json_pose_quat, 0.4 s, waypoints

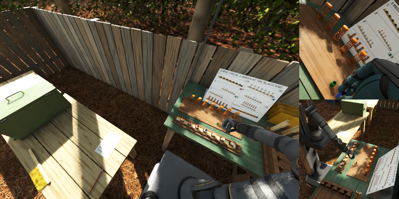R 517 -91 85, 5 1 -100, 97 24 5, 4, tips 12 30 104, 20 46 106, 5 47 106. Base. Camera 5 198 725, 54 33 -77, 52 -86 0
{"arm": {"position": [0.517, -0.091, 0.085], "rotation": [0.016, 0.615, 0.788, 0.017], "gripper": 0.004, "thumb": [0.012, 0.030, 0.104], "index": [0.020, 0.046, 0.106], "middle": [0.005, 0.047, 0.106]}, "base": [0.000, 0.000, 0.000]}

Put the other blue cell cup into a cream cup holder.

{"arm": {"position": [0.452, -0.057, 0.077], "rotation": [0.012, 0.699, 0.715, 0.013], "gripper": 0.000, "thumb": [0.014, 0.035, 0.103], "index": [0.020, 0.042, 0.104], "middle": [0.005, 0.044, 0.104]}}
